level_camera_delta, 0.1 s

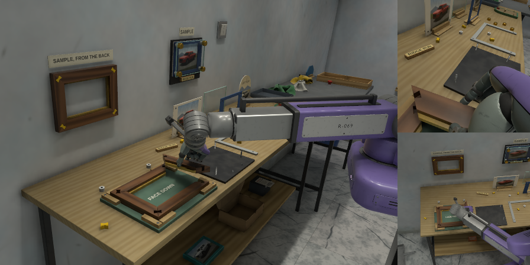R -19 504 996, -39 90 18, 52 6 85, 10, tips 15 26 121, 16 71 123, 7 32 70, -8 28 65, -17 31 57. Base. Camera 578, 2 37 93, 100 -6 0

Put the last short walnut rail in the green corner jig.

R508508494499504499490t502510498i500490499m500500500r500501498l501500501 B500500500
